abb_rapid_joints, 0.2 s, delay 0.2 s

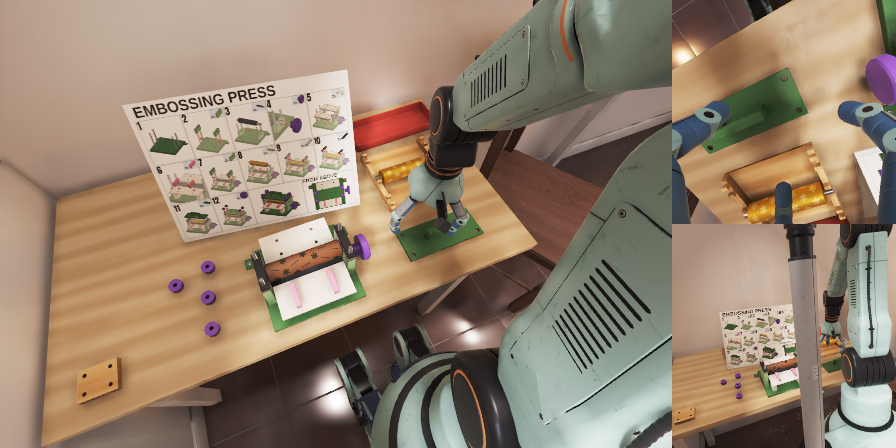R joints 18 -1 135 3 37 -54, 276 -98 109, -1 -2 -100, 83 56 -2, 104, tips 0 -60 147, 52 30 147, -52 30 147. Torso joints 189. Base. Head -22 60. Camera 39 185 642, 46 -19 -87, -37 -93 0
MoveAbsJ [17.7,-0.8,134.7,3.3,36.6,-54.4], vmax, fine, tool0;
g_MoveTo 104.3;
Set_thumb [0.0,-60.3,146.9];
Set_index [52.1,30.2,146.8];
Set_middle [-52.2,29.6,146.6];
Set_torso [189.5];
Set_base [0.0,0.0,0.0];
Set_head [-21.9,60.1];

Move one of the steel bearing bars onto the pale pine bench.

MoveAbsJ [0.9,-7.6,133.6,0.0,43.7,-67.5], vmax, fine, tool0;
g_MoveTo 105.9;
Set_thumb [0.0,-60.8,146.9];
Set_index [52.9,30.8,146.7];
Set_middle [-53.1,30.1,146.5];
Set_base [-0.1,0.0,0.0];
Set_head [-21.9,59.9];
